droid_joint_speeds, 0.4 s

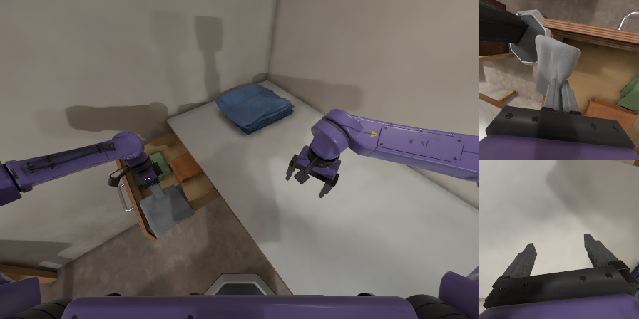R joints 121 59 65 126 73 99 -113, 401 -198 962, 0 0 -100, 56 83 0, 94. L joints 108 63 52 103 -43 -88 3, 434 293 836, -25 -18 -95, 77 56 -31, 8. Torso joints 716. Base. Head 0 52. Camera 126 0 1425, 62 0 -78, 0 -100 0

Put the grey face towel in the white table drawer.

[0.00, 0.00, 0.00, 0.00, 0.00, 0.00, 0.00, 0.00, -0.05, -0.04, -0.01, -0.09, 0.02, 0.04, -0.09, 0.95, 0.000, 0.000, 0.000, 0.000, 0.00, 0.00]
